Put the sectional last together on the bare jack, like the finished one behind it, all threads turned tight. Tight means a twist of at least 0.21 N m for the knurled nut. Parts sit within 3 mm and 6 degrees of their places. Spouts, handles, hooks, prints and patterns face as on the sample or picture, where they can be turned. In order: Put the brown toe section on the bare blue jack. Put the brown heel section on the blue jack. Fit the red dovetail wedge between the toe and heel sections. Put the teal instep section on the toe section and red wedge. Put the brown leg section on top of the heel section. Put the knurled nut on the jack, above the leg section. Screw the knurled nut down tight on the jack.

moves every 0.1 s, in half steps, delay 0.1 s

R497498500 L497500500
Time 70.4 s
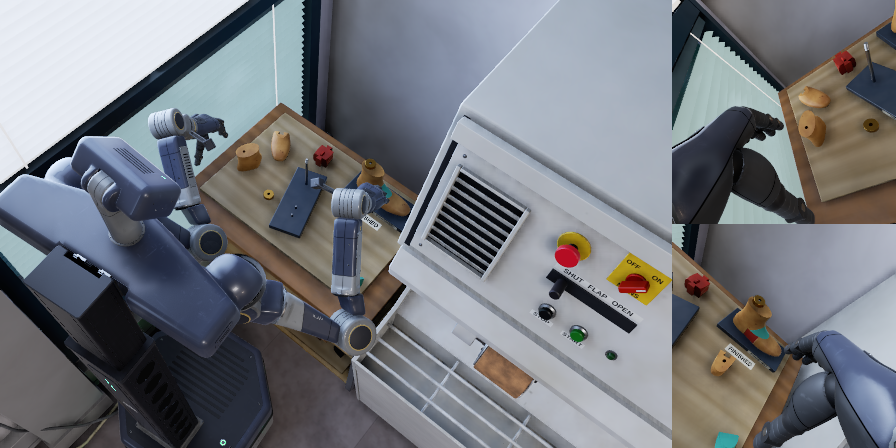C559 R539846464500600500552500585096t515488623i521606624m504606625r487607622l472604602e531844382 L436853517500600500448500415096t515512623i521394624m504394625r487393622l472396602e441846439

R493500495
R490502488498500501500
R478508471494500502500
R462514448490500506500
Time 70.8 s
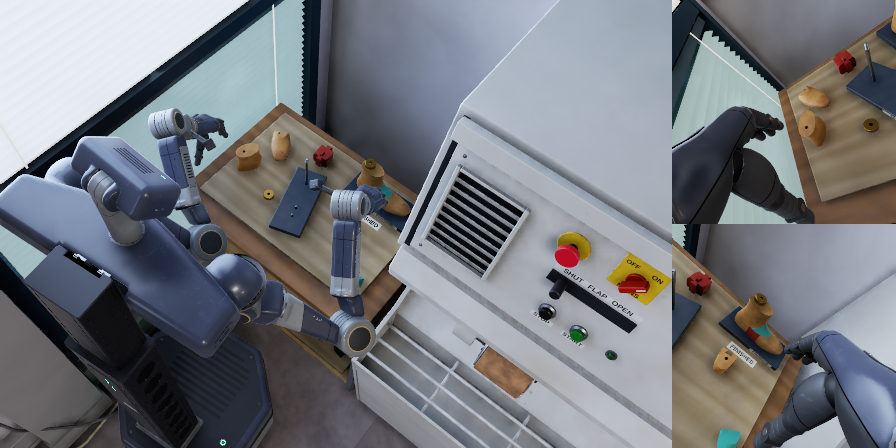C559 R537847462499600499552502585096t515488623i521606624m504606625r487607622l472604602e531845382 L436853517500600500448500415096t515512623i521394624m504394625r487393622l472396602e441846439

R449518430486500509500e493504457
R443522420485500510500e500482432
R441524417482500510500e503468419
R439526415482500510500e499460415
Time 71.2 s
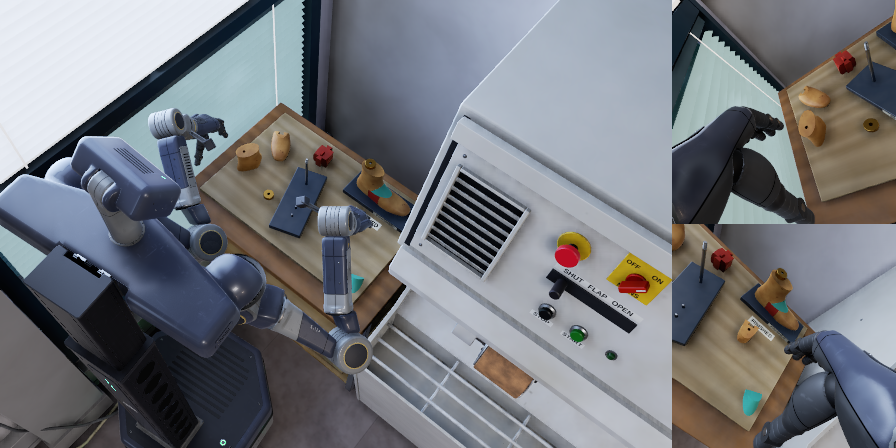C559 R526851446493599489552514584096t515488623i521606624m504606625r487607622l472604602e529845372 L436853517500600500448500415096t515512623i521394624m504394625r487393622l472396602e441846439

R439526415483500511500e492454413
R439526415483500511500e487446412
R439524415483500511500e480438410
R439526415483500511500e467456420
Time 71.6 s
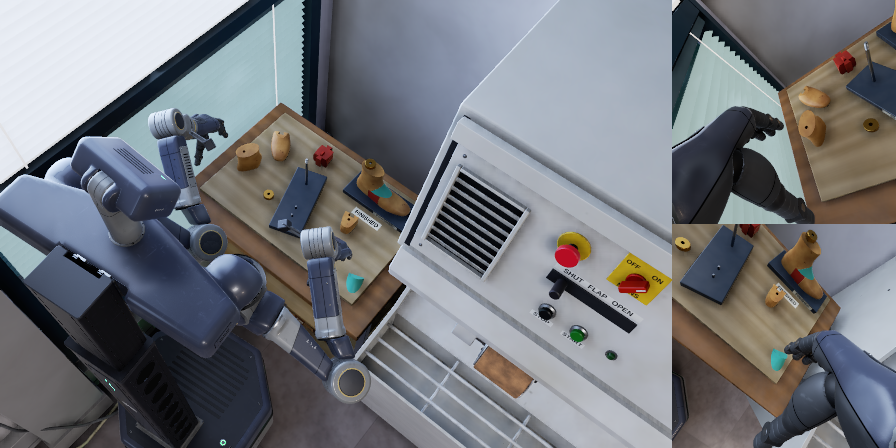C559 R513857427485596476550528582096t515488623i521606624m504606625r487607622l472604602e527835352 L436853517500600500448500415096t515512623i521394624m504394625r487393622l472396602e441846439

R443524422483500511500e460486440
R449520433485500510500
R465514451490500506500
R480508473494500502500
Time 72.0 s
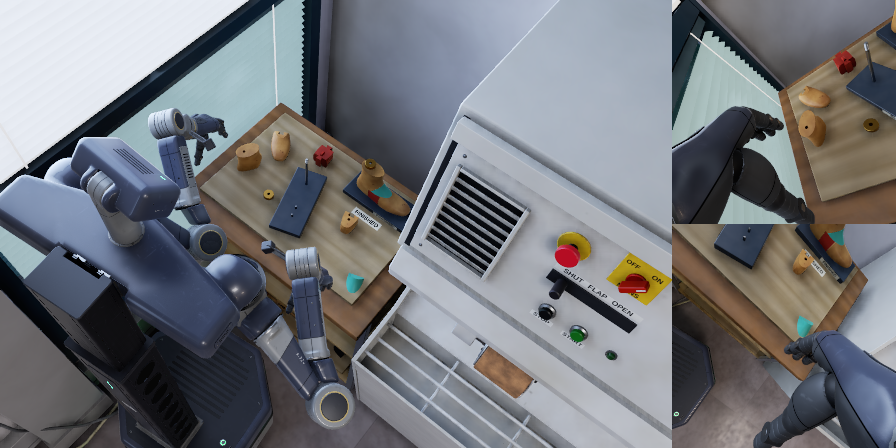C559 R501862411478591466548541578096t515488623i521606624m504606625r487607622l472604602e518831337 L436853517500600500448500415096t515512623i521394624m504394625r487393622l472396602e441846439

R491502489
hold
hold
hold
hold
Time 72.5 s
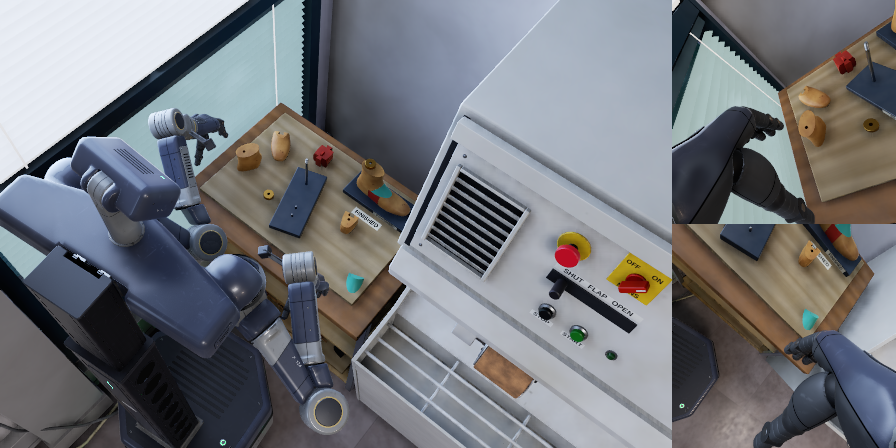C559 R500863408478591464548542577096t515488623i521606624m504606625r487607622l472604602e515831334 L436853517500600500448500415096t515512623i521394624m504394625r487393622l472396602e441846439

hold
R496498498
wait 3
L497498500
L501492504503500497500
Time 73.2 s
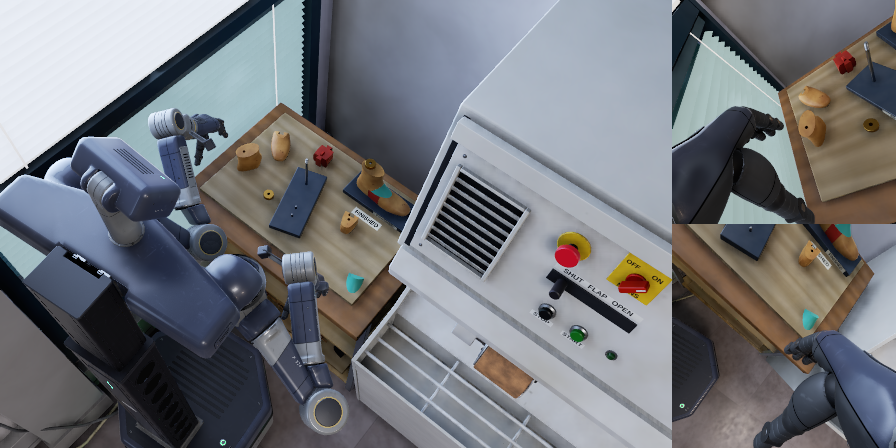C559 R500863408478591464548542577096t515488623i521606624m504606625r487607622l472604602e515831334 L436853517500600500448500415096t515512623i521394624m504394625r487393622l472396602e441846439

L506482513507502496500e496504514
L511472522510502494500e493510526
L514466530514502491500e491512533
L520456536516506492500e489512540
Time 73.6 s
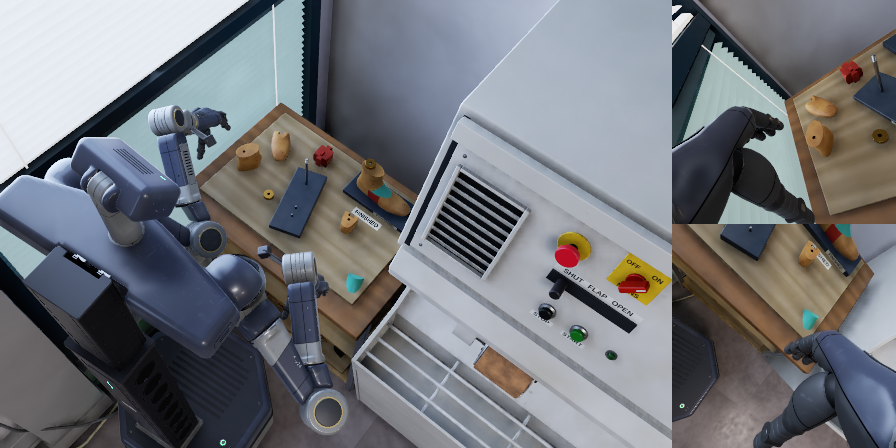C559 R500863408478591464548542577096t515488623i521606624m504606625r487607622l472604602e515831334 L439848521503600506447507416096t515512623i521394624m504394625r487393622l472396602e440847442

L524448538519508492500e484514547
L526446538521508490500e477518550
L529448535521510490500e472520554
L533450530520514493500e468520558
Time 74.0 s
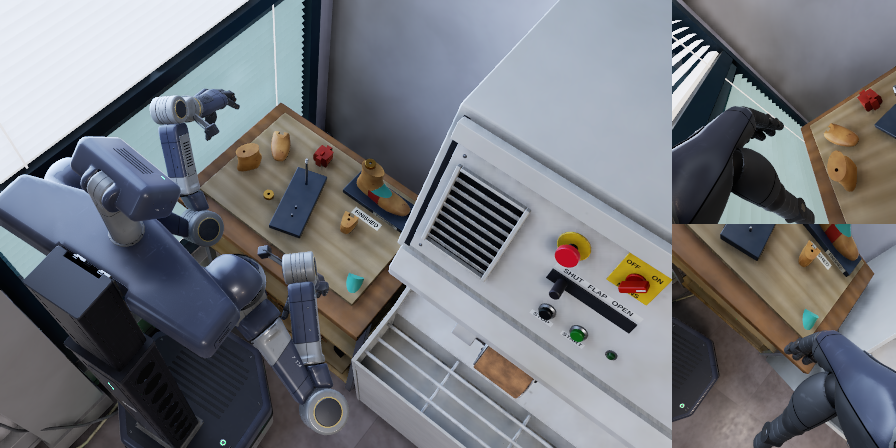C559 R500863408478591464548542577096t515488623i521606624m504606625r487607622l472604602e515831334 L445837530510597520443522421096t515512623i521394624m504394625r487393622l472396602e437850452

L535458523517516496500e462522560
L535468517514518498500e453522560
L536482512511520501500e448522556
L535498505507520502500e444520552
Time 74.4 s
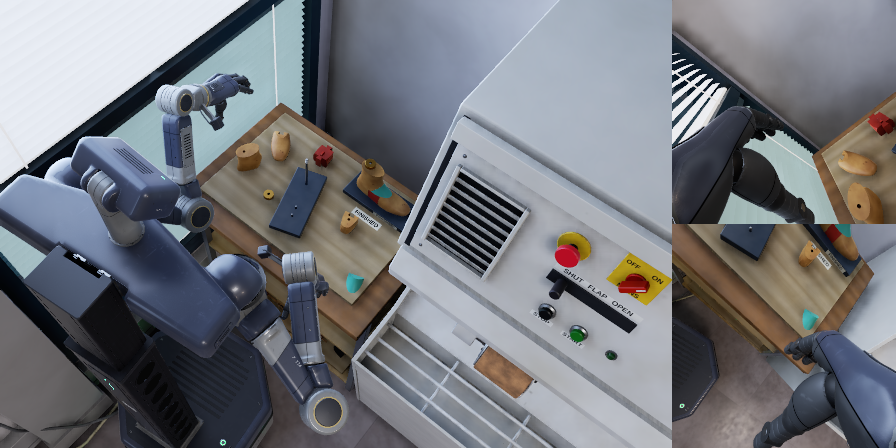C559 R500863408478591464548542577096t515488623i521606624m504606625r487607622l472604602e515831334 L454828536515594531434532433096t515512623i521394624m504394625r487393622l472396602e428854466

L531516497502520506500e440520547
L526532494496520508500e439518543
L521546490491518511500e440516537
L515556487486516512500e440514532
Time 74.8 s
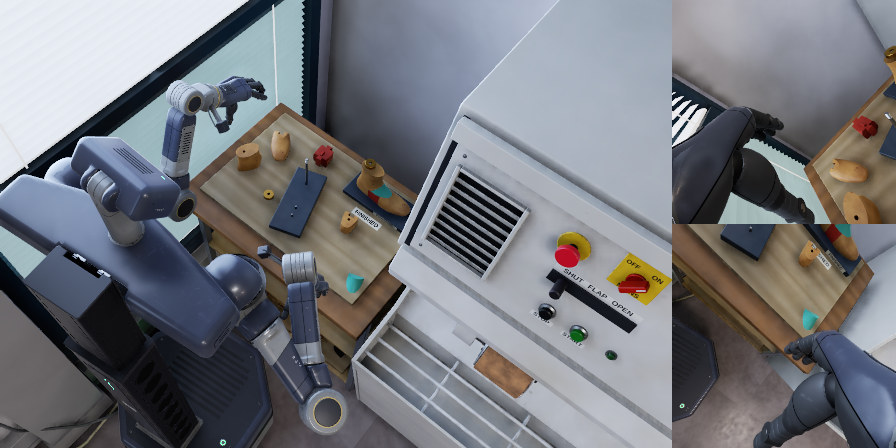C559 R500863408478591464548542577096t515488623i521606624m504606625r487607622l472604602e515831334 L461833535513595528422528443096t515512623i521394624m504394625r487393622l472396602e415858477

L507562484483514511500e442514525
L500564482482512510500e446512519
L496562480482510510500e449510514
L495558481482508510500e456508510
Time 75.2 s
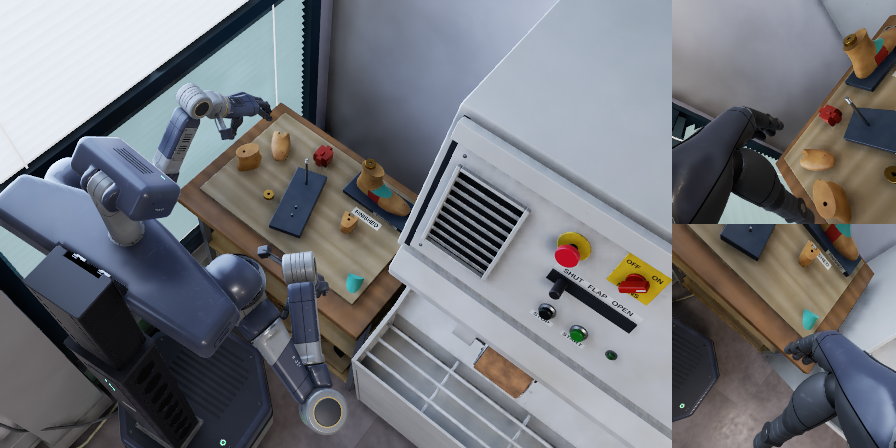C559 R500863408478591464548542577096t515488623i521606624m504606625r487607622l472604602e515831334 L463848531507599514415513449096t515512623i521394624m504394625r487393622l472396602e402861482

L492552481484506508500e464506507
L492542484487504506500e473506505
L493530488488504505500e480504504
L492518491491502502500e487502503
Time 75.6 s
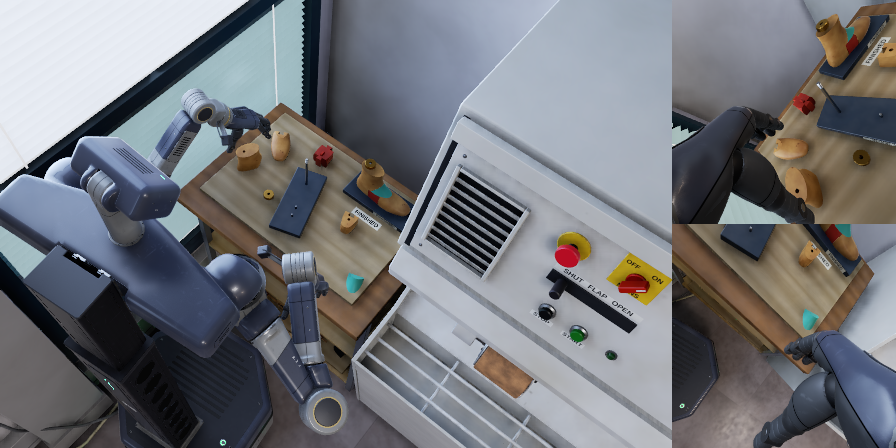C559 R500863408478591464548542577096t515488623i521606624m504606625r487607622l472604602e515831334 L461858527501600504413503451096t515512623i521394624m504394625r487393622l472396602e394863484

L495506497
hold
L499498498
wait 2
L497500500
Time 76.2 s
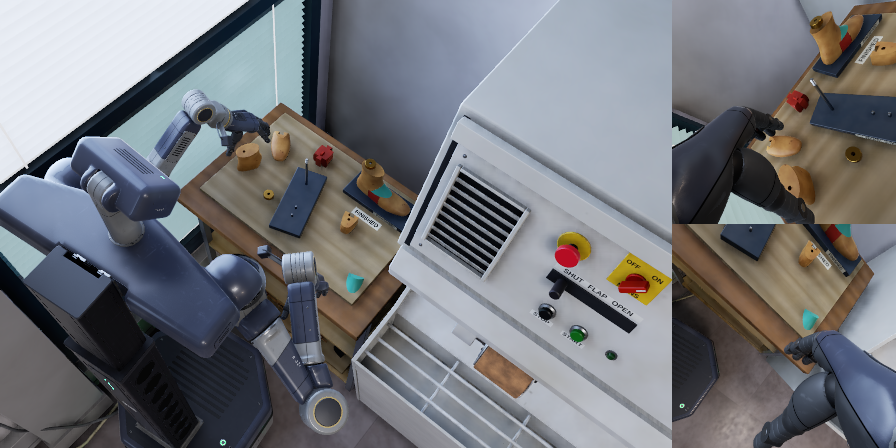C559 R500863408478591464548542577096t515488623i521606624m504606625r487607622l472604602e515831334 L461861526500600500412500452096t515512623i521394624m504394625r487393622l472396602e392863484

hold
L494498499
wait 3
R497494500 L499494498
R497480500e504480502 L499482498e500480503
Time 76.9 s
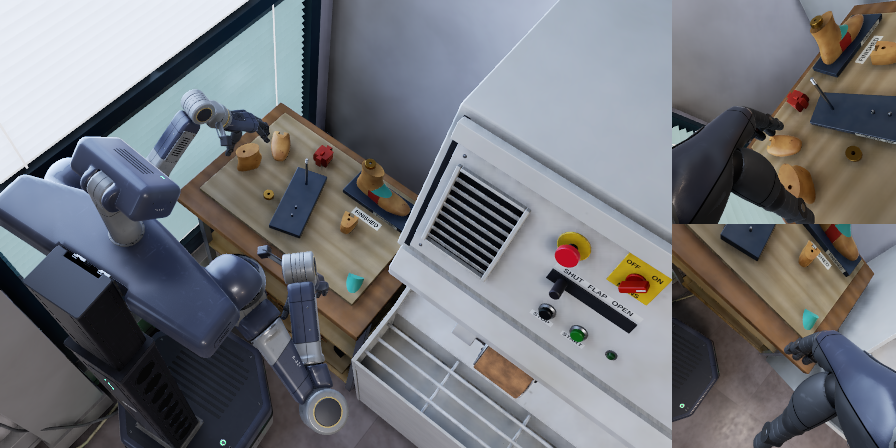C559 R500863408478591464548542577096t515488623i521606624m504606625r487607622l472604602e515831334 L460860526500600500412500452096t515512623i521394624m504394625r487393622l472396602e392863484

R499468498e500464500 L497468500e500464500
R497462497e499460498 L497462500500500500500e499460498
R496468498e500468500 L496470498e499468498
R497484500e501484502 L497484500e500482500
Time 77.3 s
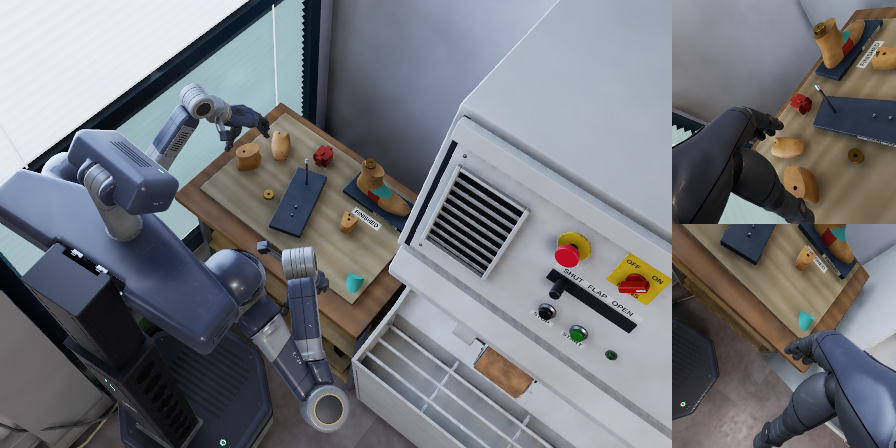C559 R499857408478591464548542577096t515488623i521606624m504606625r487607622l472604602e515825334 L460854526500600500412500452096t515512623i521394624m504394625r487393622l472396602e392857484

hold
hold
R499498498
hold
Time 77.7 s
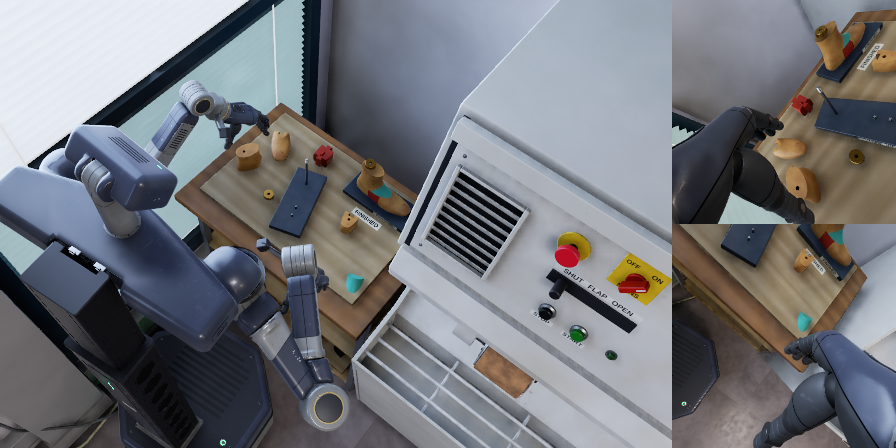C559 R499855408478591464548542577096t515488623i521606624m504606625r487607622l472604602e515823334 L460853526500600500412500452096t515512623i521394624m504394625r487393622l472396602e392855484

hold
B501496493
B504489480
B507480464
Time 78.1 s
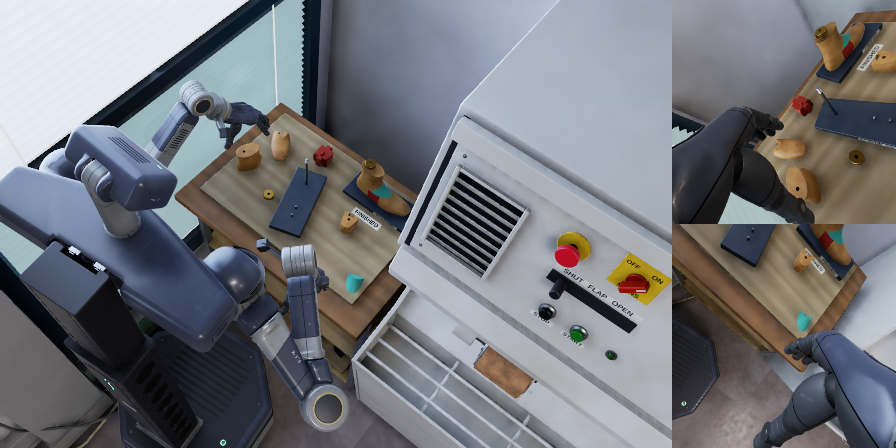C559 R499855408478591464548542577096t515488623i521606624m504606625r487607622l472604602e515823333 L461852526500600500412500452096t515512623i521394624m504394625r487393622l472396602e393855484

B509473450
B511467440
B512464435
B511464435
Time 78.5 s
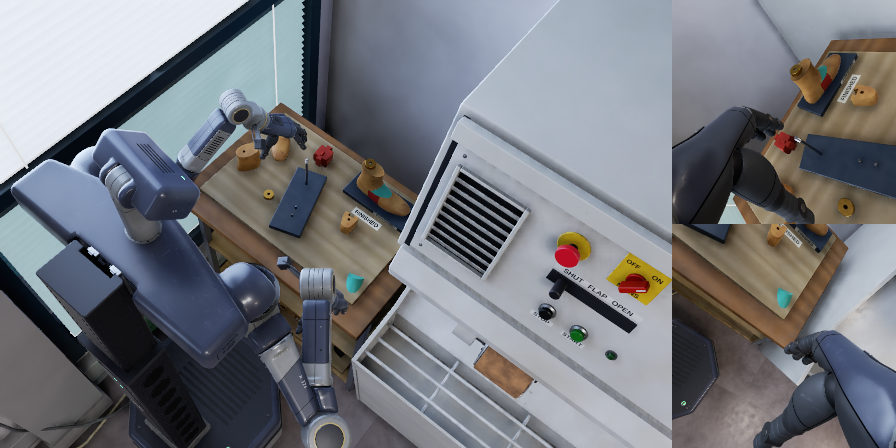C559 R510855395474591467557542570096t515488623i521606624m504606625r487607622l472604602e517823316 L486853517500600500407500464096t515512623i521394624m504394625r487393622l472396602e418855483

B510467439
R494498498500500500500 B509472447
B507478460
B504486475
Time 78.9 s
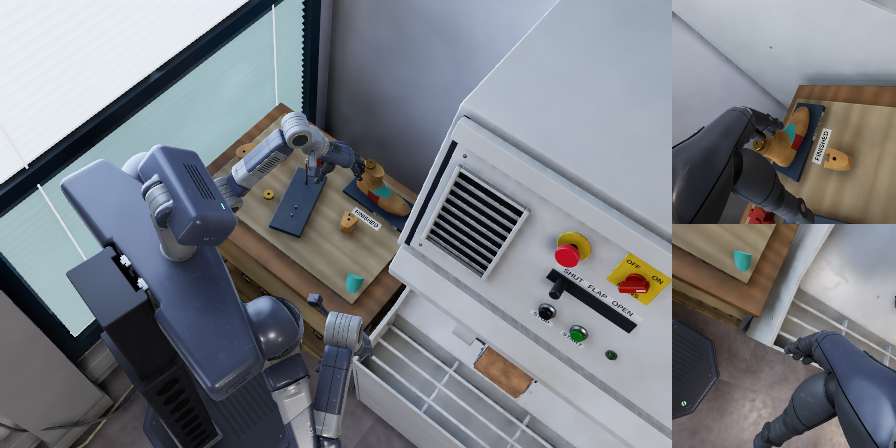C559 R525855368467591474571542557096t515488623i521606624m504606625r487607622l472604602e514823293 L528852492500600500401500484096t515512623i521394624m504394625r487393622l472396602e449855476

hold
hold
hold
hold
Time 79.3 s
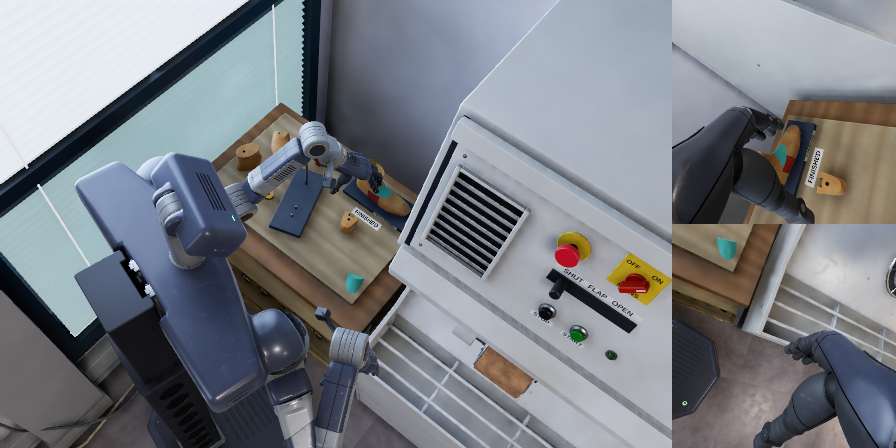C559 R527855363466591475573542554096t515488623i521606624m504606625r487607622l472604602e514823288 L535852486500600500401500489096t515512623i521394624m504394625r487393622l472396602e456855474

hold
hold
hold
L496498500
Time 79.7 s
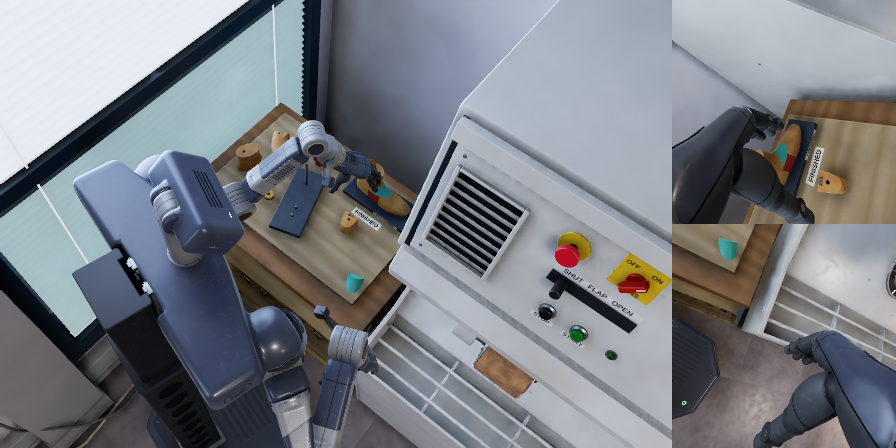C559 R527855363466591475573542554096t515488623i521606624m504606625r487607622l472604602e513823288 L535853487500600500401500489096t515512623i521394624m504394625r487393622l472396602e456855474

hold
hold
E503501
E521505
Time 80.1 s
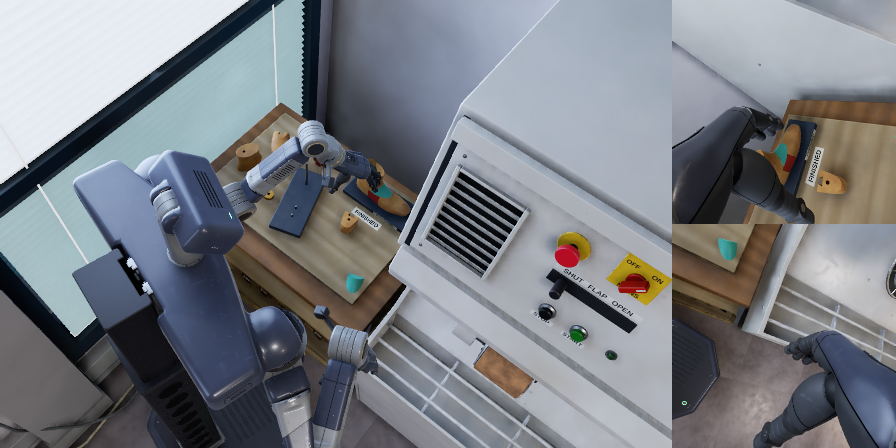C559 R527855363466591475573542554096t515488623i521606624m504606625r487607622l472604602e513823288 L535852487500600500401500489096t515512623i521394624m504394625r487393622l472396602e456855474

E551513
E584521
E608528
E617530
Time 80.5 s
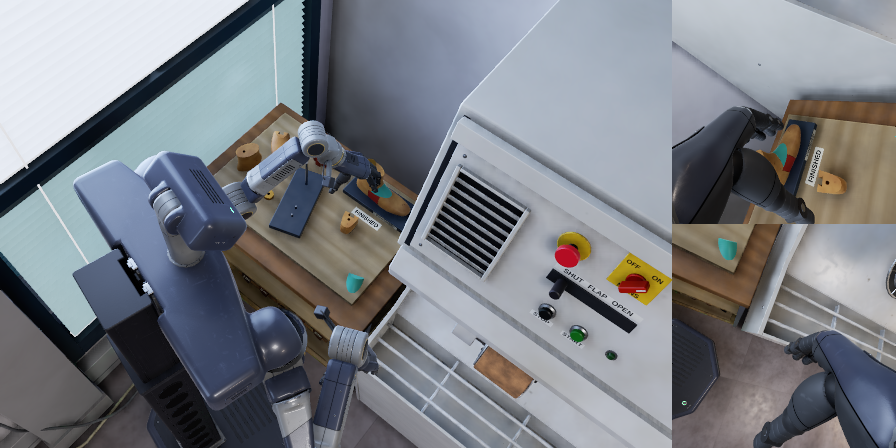C559 R527855363466591475573542554096t515488623i521606624m504606625r487607622l472604602e514823288 L535852487500600500401500489096t515512623i521394624m504394625r487393622l472396602e456855474

E609528
E583521
E549512
hold
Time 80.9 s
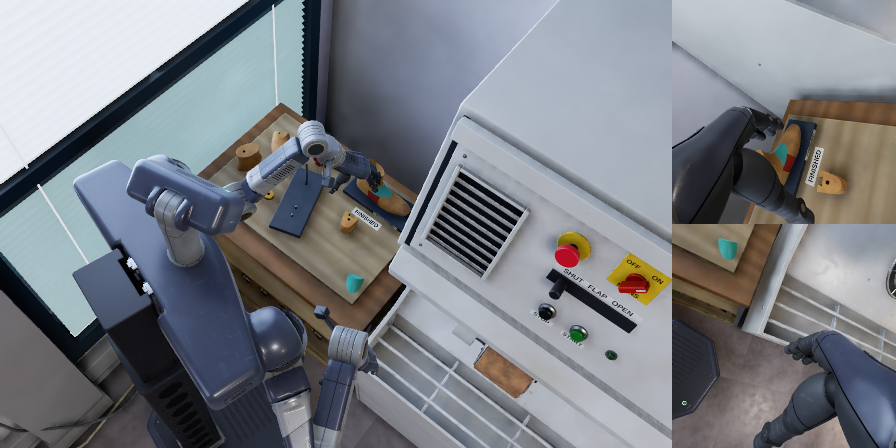C559 R527855363466591475573542554096t515488623i521606624m504606625r487607622l472604602e514823288 L535852487500600500401500489096t515512623i521394624m504394625r487393622l472396602e456855474

hold
hold
hold
hold
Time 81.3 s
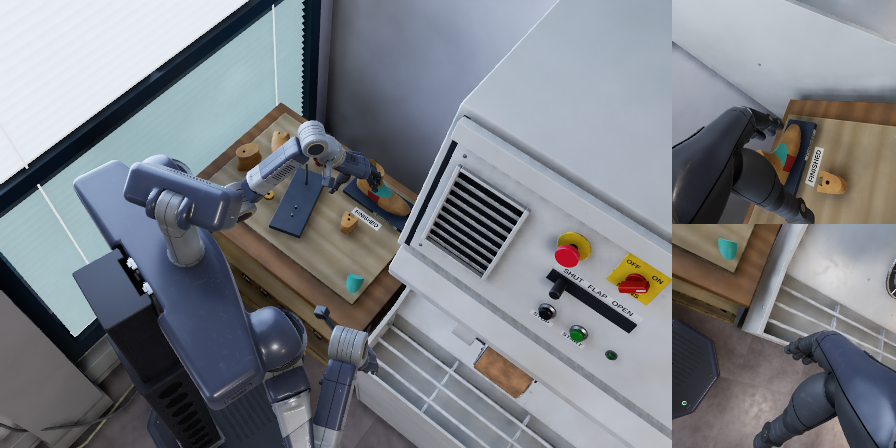C559 R527855363466591475573542554096t515488623i521606624m504606625r487607622l472604602e514823288 L535852487500600500401500489096t515512623i521394624m504394625r487393622l472396602e456855474

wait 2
Le487492524
Le477484542
L498498501e473480544
Le475478543
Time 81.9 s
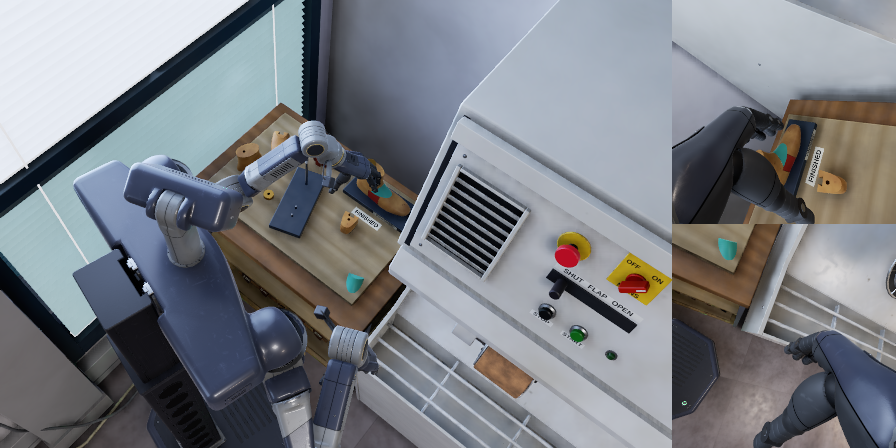C559 R527855363466591475573542554096t515488623i521606624m504606625r487607622l472604602e514823288 L535852487500600500401500489096t515512623i521394624m504394625r487393622l472396602e453854478

Le474476546
Le474472546
Le474466546
Le473462544
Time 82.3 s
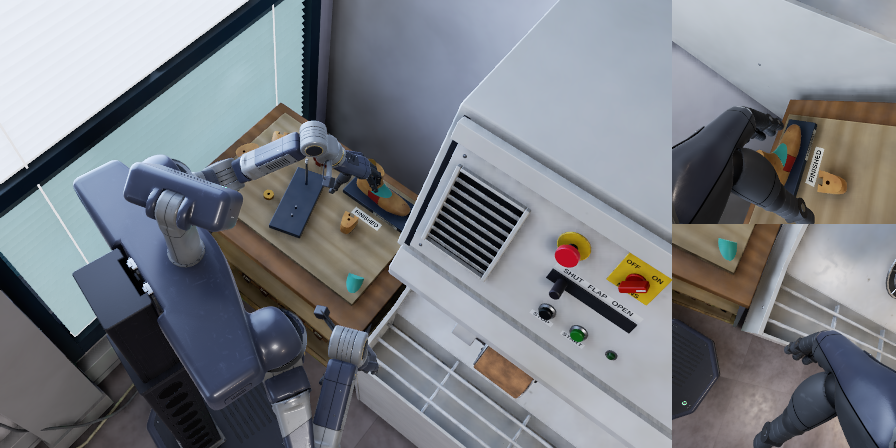C559 R527855363466591475573542554096t515488623i521606624m504606625r487607622l472604602e514823288 L535852487500600500401500489096t515512623i521394624m504394625r487393622l472396602e448848488

Le479466535
hold
hold
L497500499
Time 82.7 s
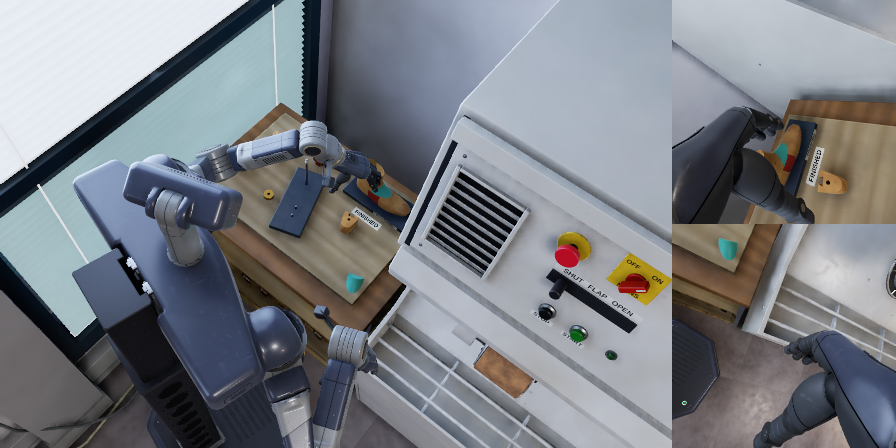C559 R527855363466591475573542554096t515488623i521606624m504606625r487607622l472604602e513823288 L535852487500600500401500489096t515512623i521394624m504394625r487393622l472396602e443841495

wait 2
L492498507
L485498518500502500500
L470498541500504500500
L454500561500506500500t500496501i500504501m500504500r500504500l500503502e455502510
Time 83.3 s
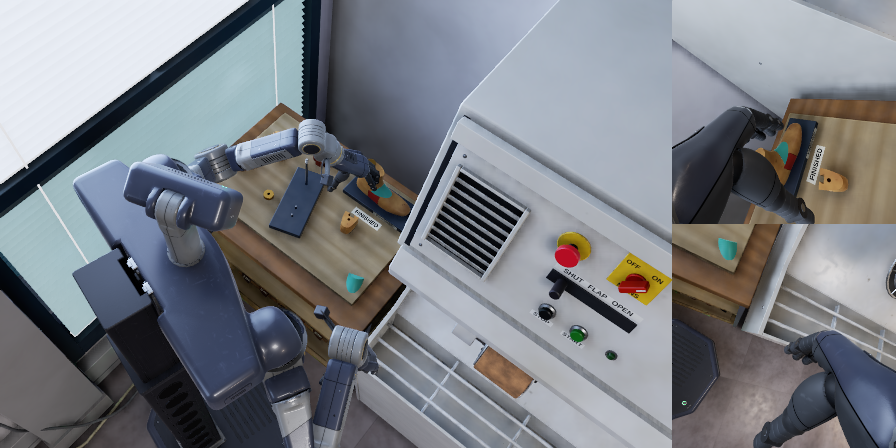C559 R527855363466591475573542554096t515488623i521606624m504606625r487607622l472604602e513823288 L534852488500600500401500489096t515512623i521394624m504394625r487393622l472396602e442842495

L444502575500506500500t500489501i500512501m500512500r500512500l500509505
L440506581500506500500t500489501i500513501m500512500r500512500
L440520581500508500500i500505500m500499500r500506500l501504502
L443532578500508500500t500487501i500505501m500502500r500505500l501504502
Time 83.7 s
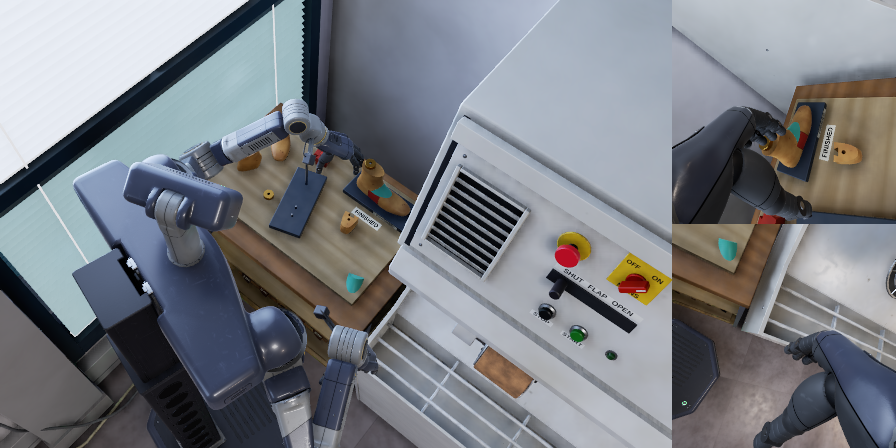C559 R527855363466591475573542554096t515488623i521606624m504606625r487607622l472604602e513823288 L522853504500600500400500494082t515502624i521406626m504404625r488404622l472403606e432843497

L444542575500506500500t500497500i500502500m500504500l500502501e459510492
L445550573500506500500t500499500m500505500l500503501e462508490
L447552572502506499500i500498499m500501500e469506492
L447552572502506499500t500483499i500506500m500504500
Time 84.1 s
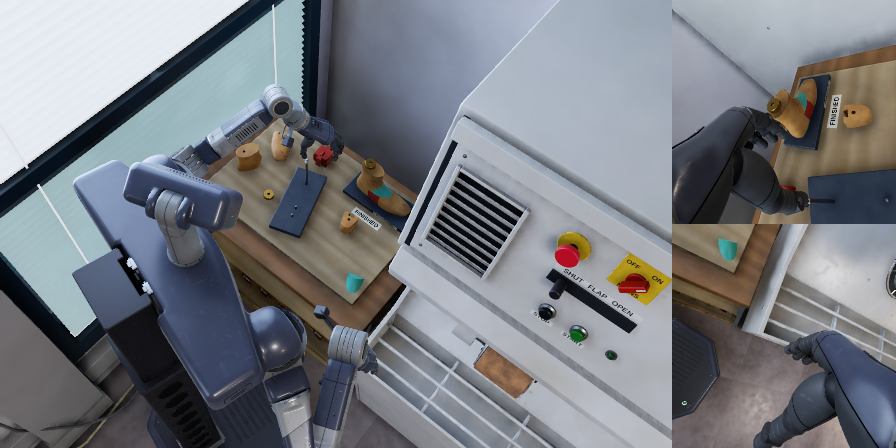C559 R527855363466591475573542554096t515488623i521606624m504606625r487607622l472604602e514823288 L510862522500600499400500499073t515496625i521410626m504407625r488409622l472407608e422845494

L447552570500506500500t500501500i500501500m500503500
L447550570500508500500t500493500i500505500m500504500
L447550572502508499500t500509500i500497500m499500500
L447550572503506501500m500499500
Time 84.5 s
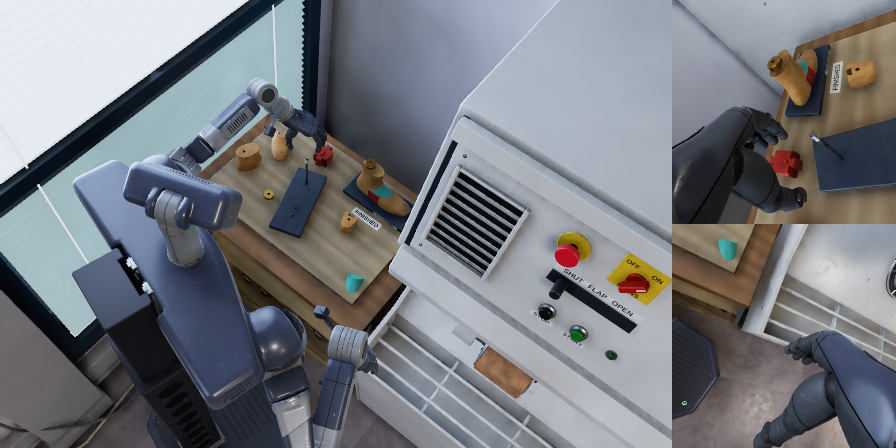C559 R527855363466591475573542554096t515488623i521606624m504606625r487607622l472604602e514823288 L499874538501600499400501505065t515491625i521412626m504410625r488409622l472408608e418846494

L447550572501506502500i500497500m500499500
L449550570500506500500
L455548563502506499500
L461542552502506499500
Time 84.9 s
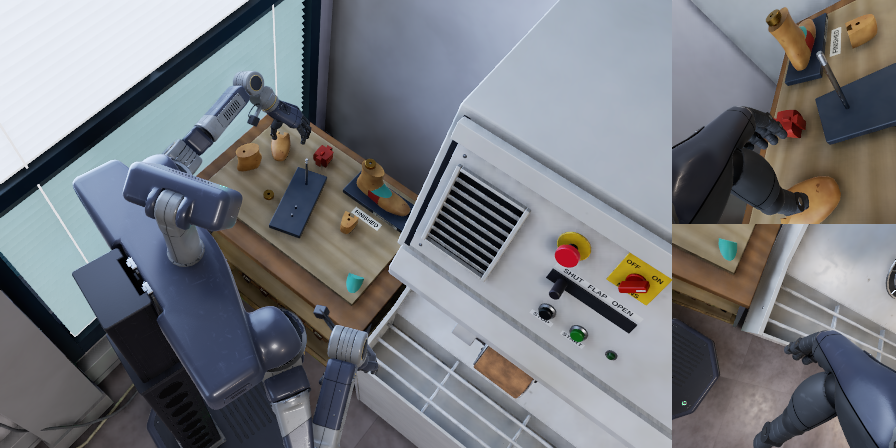C559 R527855363466591475573542554096t515488623i521606624m504606625r487607622l472604602e514823288 L487886554500600499400500509072t515496625i521410626m504410625r488409622l472408608e419842497

L474528533
L486514516
L493504505
hold
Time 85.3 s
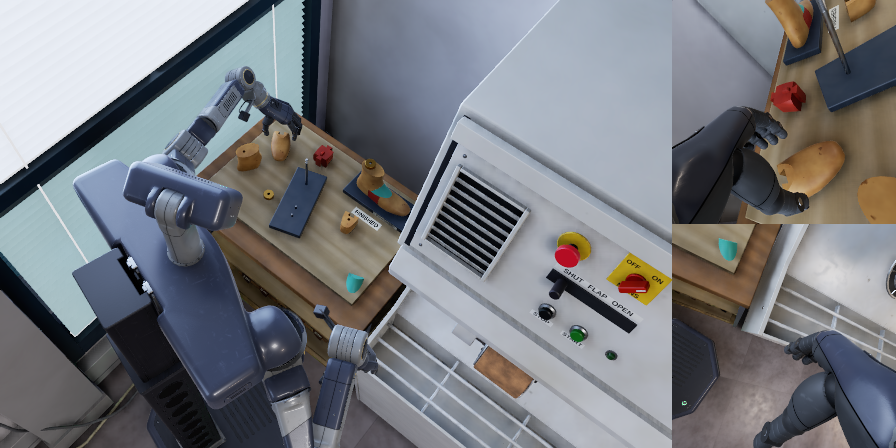C559 R527855363466591475573542554096t515488623i521606624m504606625r487607622l472604602e514823288 L481893563501600499401501512072t515496625i521410626m504410625r488409622l472408608e423837501

hold
hold
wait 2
L501496497
hold
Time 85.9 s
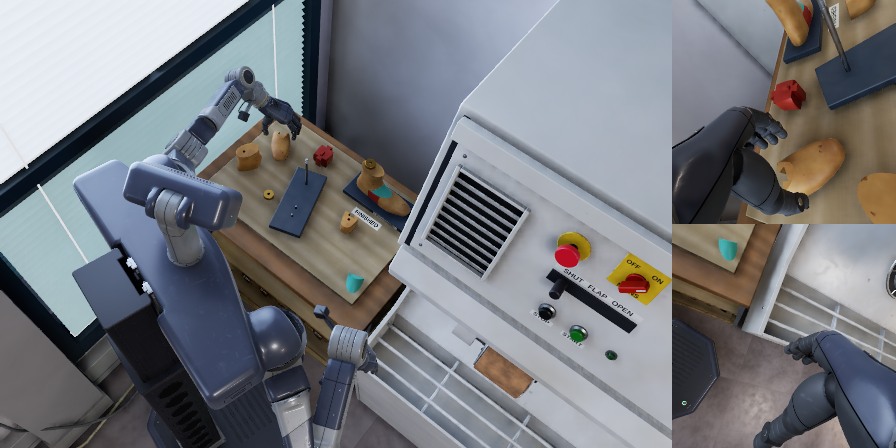C559 R527855363466591475573542554096t515488623i521606624m504606625r487607622l472604602e514823288 L481893563501600500401501512072t515496625i521410626m504410625r488409622l472408608e423837501

L501498497
hold
hold
L499504496501502502500
L499510496
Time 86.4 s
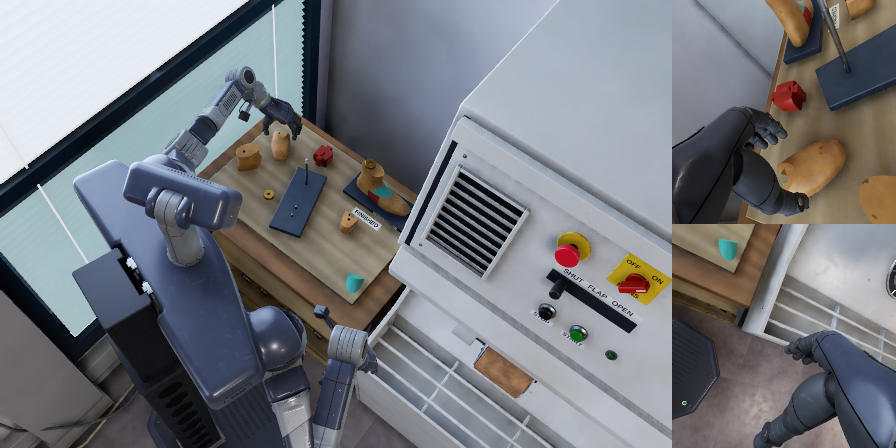C559 R527855363466591475573542554096t515488623i521606624m504606625r487607622l472604602e514823288 L481893563501600500401501512072t515496625i521410626m504410625r488409622l472408608e423837501

L497524497
L497536499
L499542498
L499540498
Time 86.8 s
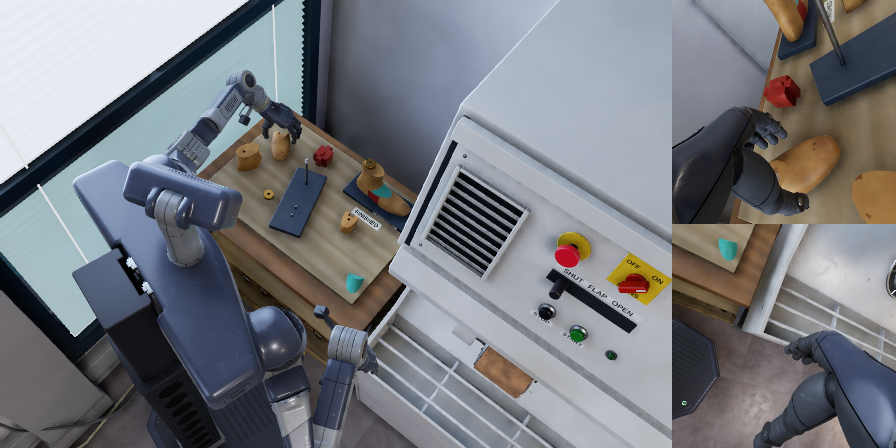C559 R527855363466591475573542554096t515488623i521606624m504606625r487607622l472604602e514823288 L481898562500600500401500513072t515496625i521410626m504410625r488409622l472408608e425838500

L499532498
L499522498t500498500i500503500m500504500r500504500l500507501
L500512500t500490500i500511500m500512500r500512500l500509501
L498504501i500511500l500507501
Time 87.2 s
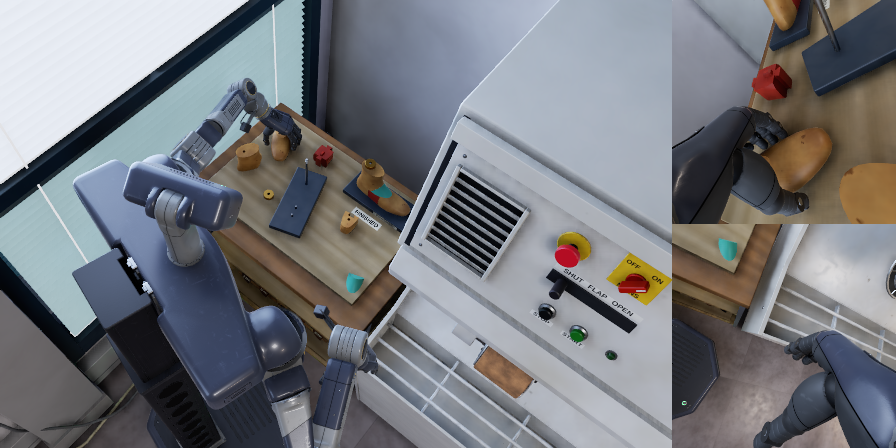C559 R527855363466591475573542554096t515488623i521606624m504606625r487607622l472604602e514823288 L481906562500600500401500513071t515496625i521410626m504411625r488410622l473410608e428838500

Lt500492500i500504500m500505500r500505500l500505500
Lt500498500i500502500r500504500l500504500
Lt501485498i500508499m500504499l500503500
Lt502473495i500515498m500507498
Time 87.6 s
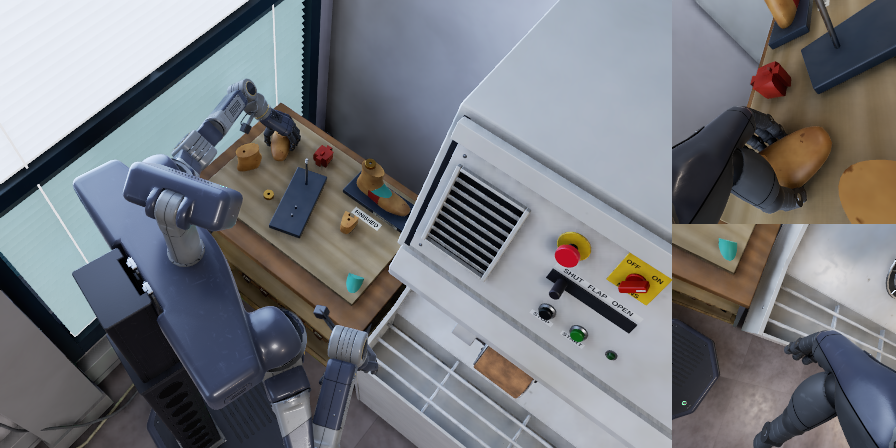C559 R527855363466591475573542554096t515488623i521606624m504606625r487607622l472604602e514823288 L481907562500600500401500513057t515490625i521417626m504419626r488420622l473419609e429837501

Lt502470494i499516498m500509498r500504499
Lt501469493i499520497m500512498r500505499l500502500
Lt501469493i499521497l500504500
Lm501512498
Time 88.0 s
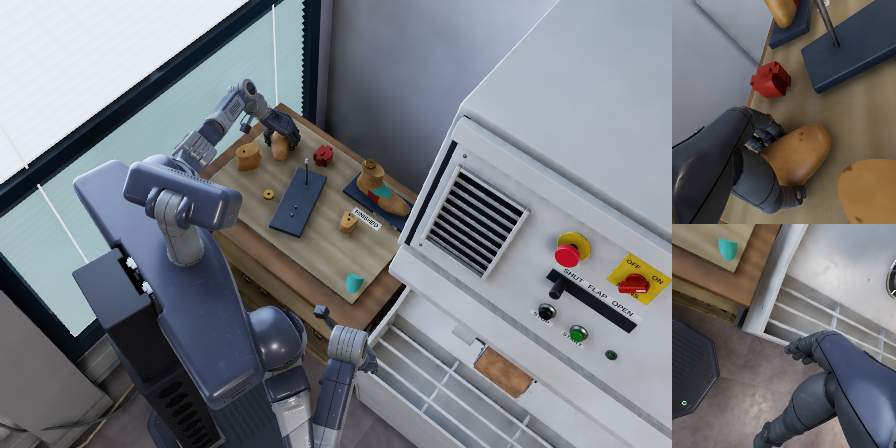C559 R527855363466591475573542554096t515488623i521606624m504606625r487607622l472604602e514823288 L481907562500600500401500513054t516487625i521418625m503419625r487422621l472421609e429838501

hold
L499498498
L499492498
L499482496
L500458494e474500499
